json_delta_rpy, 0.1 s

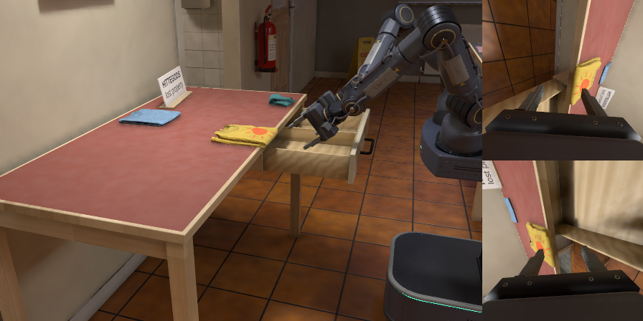R 561 154 853, 76 16 -63, -64 0 -77, 75. L 570 299 851, 77 -16 -62, 63 0 78, 75. Base. Camera 261 1709 1364, 32 -87 -38, -94 -34 -2

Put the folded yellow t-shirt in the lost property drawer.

{"right": {"position": {"x": 12.4, "y": 5.4, "z": -2.9}, "rotation": {"roll": 0.1, "pitch": -0.7, "yaw": 0.1}, "grip": 0.71}, "left": {"position": {"x": 12.7, "y": -1.4, "z": -2.9}, "rotation": {"roll": -0.1, "pitch": -0.7, "yaw": 0.0}, "grip": 0.72}}
